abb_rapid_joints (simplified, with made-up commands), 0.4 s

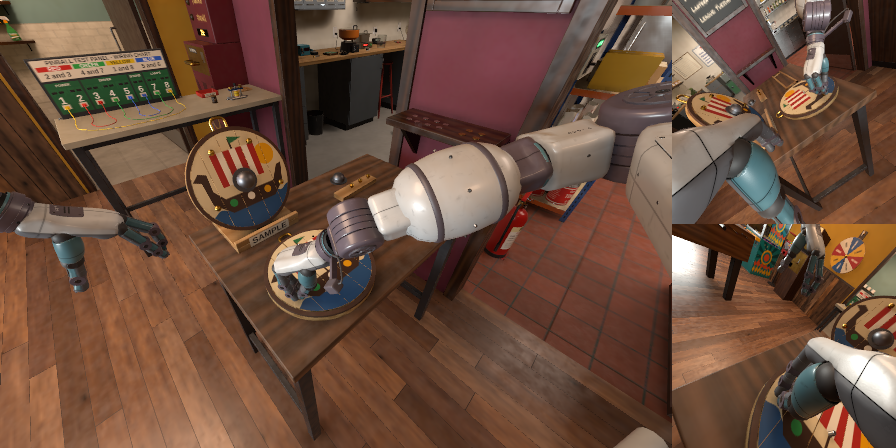R joints 125 55 -118 130 51 -41 46, 573 -90 869, 1 0 -100, 69 73 1, 0, tips 21 56 151, 31 66 154, 6 61 153. L joints -31 126 45 102 135 -40 -54, 706 238 972, 0 0 -100, -30 96 0, 119, tips 21 14 152, 30 -130 154, 6 -130 154. Torso joints 421. Base. Head -23 41. Camera 218 -33 1383, 70 -29 -65, -39 -92 0
T_ROB_R: MoveAbsJ [125.5,54.8,-117.6,130.3,50.7,-40.8,46.2], v10, fine, tool0;
T_ROB_R: g_MoveTo 0.0;
T_ROB_R: Set_thumb [21.1,55.5,151.5];
T_ROB_R: Set_index [31.0,65.9,154.2];
T_ROB_R: Set_middle [6.1,60.8,152.7];
T_ROB_L: MoveAbsJ [-31.1,126.0,44.9,102.2,135.4,-40.1,-53.8], v10, fine, tool0;
T_ROB_L: g_MoveTo 119.0;
T_ROB_L: Set_thumb [21.4,13.6,151.9];
T_ROB_L: Set_index [29.9,-129.7,153.6];
T_ROB_L: Set_middle [5.8,-130.2,154.5];
Set_torso [421.3];
Set_base [0.0,0.0,0.0];
Set_head [-22.8,40.8];

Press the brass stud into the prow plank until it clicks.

T_ROB_R: MoveAbsJ [123.0,54.1,-118.2,128.7,48.2,-39.6,47.0], v30, fine, tool0;
T_ROB_R: g_MoveTo 0.4;
T_ROB_R: Set_thumb [25.7,86.0,136.3];
T_ROB_R: Set_index [28.6,43.3,143.5];
T_ROB_R: Set_middle [6.5,51.4,148.4];
T_ROB_L: MoveAbsJ [-31.9,126.3,45.1,101.5,135.8,-40.2,-54.2], v10, fine, tool0;
T_ROB_L: Set_thumb [21.4,13.5,151.9];
T_ROB_L: Set_index [29.9,-129.6,153.6];
T_ROB_L: Set_middle [5.8,-130.1,154.5];
Set_torso [422.4];
Set_base [-0.1,0.0,0.0];
